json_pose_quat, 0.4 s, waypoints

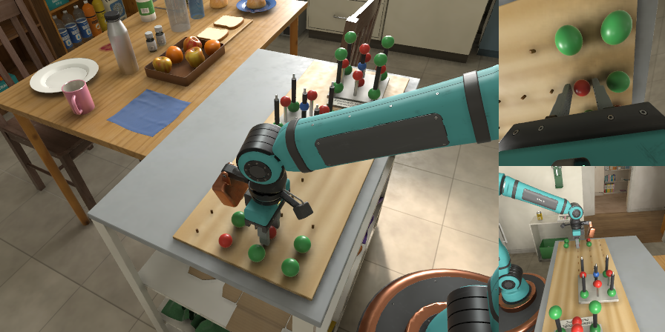R 521 80 27, 0 0 -100, 0 100 0, 38. Camera 288 502 689, 39 -61 -69, -88 -47 -7
{"arm": {"position": [0.521, 0.080, 0.027], "rotation": [0.000, -0.002, -1.000, 0.001], "gripper": 0.038}}

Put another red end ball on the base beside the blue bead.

{"arm": {"position": [0.520, 0.080, 0.035], "rotation": [0.001, -0.002, -1.000, 0.001], "gripper": 0.018}}
